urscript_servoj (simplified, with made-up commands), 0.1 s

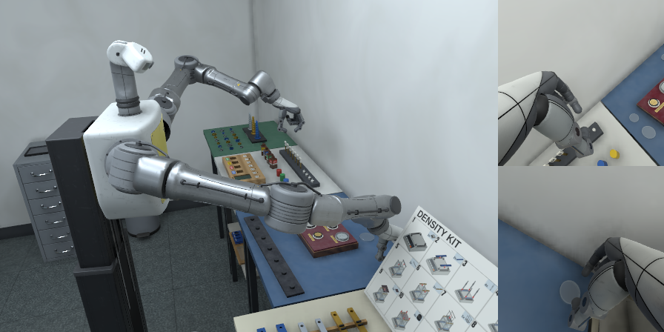R joints 72 33 -83 52 -118 40 -134, 809 -135 37, 2 0 -100, 100 4 2, 25, tips 15 22 122, 17 78 123, 7 47 80, -11 44 71. L joints 63 98 -68 129 64 -52 59, 580 410 292, 0 0 -100, -100 2 0, 14, tips 16 -29 123, 18 -72 124, 7 -47 80, -11 -44 71. Torso joints 777. Base. Camera 335 -1167 851, 4 91 -40, 100 -7 -6
right: servoj([1.2619, 0.5820, -1.4470, 0.8999, -2.0561, 0.7062, -2.3381])
right: rq_move(195)
right: set_thumb([0.015, 0.022, 0.122])
right: set_index([0.017, 0.078, 0.123])
right: set_middle([0.007, 0.047, 0.080])
right: set_ring([-0.011, 0.044, 0.071])
left: servoj([1.0981, 1.7165, -1.1823, 2.2466, 1.1168, -0.9143, 1.0213])
left: rq_move(220)
left: set_thumb([0.016, -0.029, 0.123])
left: set_index([0.018, -0.072, 0.124])
left: set_middle([0.007, -0.047, 0.080])
left: set_ring([-0.011, -0.044, 0.071])
set_torso([0.777])
set_base([0.000, 0.000, 0.0000])

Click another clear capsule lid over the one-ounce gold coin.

right: servoj([1.2390, 0.5531, -1.4509, 0.8536, -2.0650, 0.6740, -2.3451])
right: rq_move(198)
right: set_thumb([0.015, 0.024, 0.122])
right: set_index([0.017, 0.076, 0.123])
right: set_middle([0.007, 0.047, 0.079])
right: set_ring([-0.011, 0.043, 0.071])
left: servoj([1.0981, 1.7169, -1.1822, 2.2476, 1.1165, -0.9143, 1.0220])
left: rq_move(219)
left: set_thumb([0.016, -0.030, 0.123])
left: set_index([0.017, -0.072, 0.124])
